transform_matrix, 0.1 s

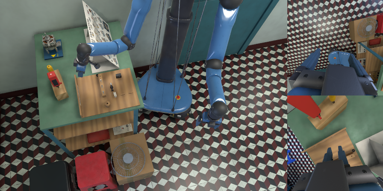R 403 -550 171, 7 -25 -96, -99 -9 -5, 22. L 594 231 130, 0 0 -100, 0 -100 0, 94. Base. Camera 1103 -108 1356, -46 -3 -89, -15 99 4
right matrix: 0.076 -0.995 0.068 0.403 -0.963 -0.091 -0.254 -0.550 0.259 -0.046 -0.965 0.171; gripper: 0.022
left matrix: 1.000 0.000 -0.001 0.594 0.000 -1.000 0.000 0.231 -0.001 0.000 -1.000 0.130; gripper: 0.094
base: 0.000 0.000 0.000

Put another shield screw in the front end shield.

right matrix: 0.082 -0.996 0.043 0.386 -0.970 -0.089 -0.225 -0.511 0.228 -0.023 -0.973 0.136
left matrix: 1.000 0.000 0.000 0.594 0.000 -1.000 0.000 0.231 0.000 0.000 -1.000 0.130
